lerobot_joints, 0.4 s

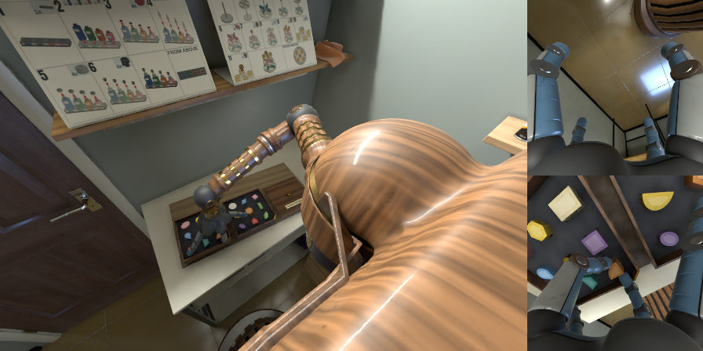R joints 52 83 -123 123 64 -67 -94, 496 -206 52, 0 0 -100, -99 13 0, 26, tips 0 -21 179, 143 0 161, 0 25 179, -139 0 164. L joints 24 76 90 140 -81 -101 -73, 89 613 264, 0 0 -100, 0 -100 0, 195, tips 0 110 179, 110 0 179, 0 -110 179, -110 0 179. Torso joints 460. Base. Head -47 47. Camera 90 -57 854, 46 -50 -73, -73 -68 0
{"right_j1.pos": 51.8, "right_j2.pos": 82.9, "right_j3.pos": -122.7, "right_j4.pos": 123.0, "right_j5.pos": 64.4, "right_j6.pos": -67.4, "right_j7.pos": -94.3, "right_grip.pos": 13, "right_thumb_x.pos": 0.0, "right_thumb_y.pos": -21.1, "right_thumb_z.pos": 179.0, "right_index_x.pos": 142.6, "right_index_y.pos": 0.0, "right_index_z.pos": 160.6, "right_middle_x.pos": 0.1, "right_middle_y.pos": 24.5, "right_middle_z.pos": 179.1, "right_ring_x.pos": -139.0, "right_ring_y.pos": 0.1, "right_ring_z.pos": 163.6, "left_j1.pos": 23.6, "left_j2.pos": 75.9, "left_j3.pos": 90.4, "left_j4.pos": 139.9, "left_j5.pos": -80.6, "left_j6.pos": -100.5, "left_j7.pos": -72.6, "left_grip.pos": 100, "left_thumb_x.pos": 0.0, "left_thumb_y.pos": 109.8, "left_thumb_z.pos": 178.8, "left_index_x.pos": 109.8, "left_index_y.pos": 0.0, "left_index_z.pos": 178.8, "left_middle_x.pos": 0.0, "left_middle_y.pos": -109.9, "left_middle_z.pos": 178.8, "left_ring_x.pos": -109.9, "left_ring_y.pos": 0.0, "left_ring_z.pos": 178.8, "t1.pos": 460.3, "forward.pos": 0.0, "left.pos": 0.0, "turn_left.pos": 0.0, "pan.pos": -46.9, "tilt.pos": 47.0}

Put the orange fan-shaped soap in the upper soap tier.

{"right_j1.pos": 51.8, "right_j2.pos": 82.5, "right_j3.pos": -123.0, "right_j4.pos": 122.7, "right_j5.pos": 64.0, "right_j6.pos": -67.3, "right_j7.pos": -94.3, "right_grip.pos": 11, "right_thumb_x.pos": 0.0, "right_thumb_y.pos": -19.3, "right_thumb_z.pos": 178.6, "right_index_x.pos": 142.5, "right_index_y.pos": 0.0, "right_index_z.pos": 160.7, "right_middle_x.pos": 0.2, "right_middle_y.pos": 22.8, "right_middle_z.pos": 178.5, "right_ring_x.pos": -143.4, "right_ring_y.pos": 0.1, "right_ring_z.pos": 159.6, "left_j1.pos": 23.6, "left_j2.pos": 75.9, "left_j3.pos": 90.4, "left_j4.pos": 139.9, "left_j5.pos": -80.5, "left_j6.pos": -100.5, "left_j7.pos": -72.6, "left_grip.pos": 100, "left_thumb_x.pos": 0.0, "left_thumb_y.pos": 109.8, "left_thumb_z.pos": 178.8, "left_index_x.pos": 109.9, "left_index_y.pos": 0.0, "left_index_z.pos": 178.8, "left_middle_x.pos": 0.0, "left_middle_y.pos": -109.9, "left_middle_z.pos": 178.8, "left_ring_x.pos": -109.9, "left_ring_y.pos": 0.0, "left_ring_z.pos": 178.8, "t1.pos": 460.3, "forward.pos": 0.0, "left.pos": 0.0, "turn_left.pos": 0.0, "pan.pos": -46.8, "tilt.pos": 47.0}
